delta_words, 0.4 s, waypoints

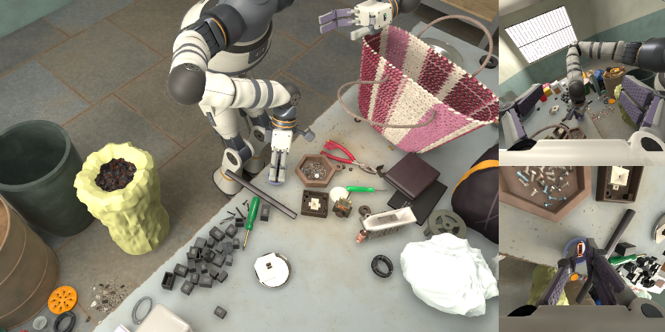R 88 944 632, -6 91 -41, -13 -42 -90, 14. L 221 638 858, -87 7 -48, -43 37 82, 120. Camera 975, 1 82 57, 100 -1 0

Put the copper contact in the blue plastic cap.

R up 8 close 1
